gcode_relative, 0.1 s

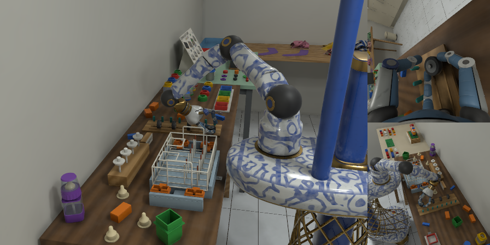R 341 -303 39, -66 -42 -63, 52 35 -78, 39, tips 0 -24 144, 27 12 145, -26 12 145. Base. Camera 122 1087 686, 22 -89 -41, -97 -24 -1

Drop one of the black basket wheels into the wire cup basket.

G91 G1 X0.2 Y0.0 Z4.9 A0.0 B0.0 C0.0 S23.6
